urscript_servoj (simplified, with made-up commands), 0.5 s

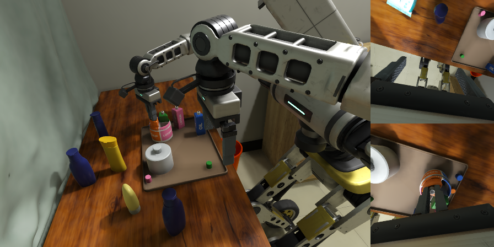R joints 123 42 -126 78 -64 85 0, 515 -296 121, -1 0 -100, 45 -89 0, 12. L joints 142 28 -110 91 -45 97 -122, 387 115 282, 0 0 -100, 0 -100 0, 110. Torso joints 229. Base. Camera 505 464 585, -12 -81 -57, -97 22 -11
right: servoj([2.1493, 0.7303, -2.1931, 1.3541, -1.1139, 1.4786, 0.0020])
right: rq_move(227)
left: servoj([2.4788, 0.4939, -1.9254, 1.5950, -0.7922, 1.6904, -2.1376])
left: rq_move(0)
set_torso([0.229])
set_base([0.000, 0.000, 0.0000])

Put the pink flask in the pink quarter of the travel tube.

right: servoj([2.1428, 0.7308, -2.1947, 1.3575, -1.1193, 1.4729, 0.0054])
right: rq_move(199)
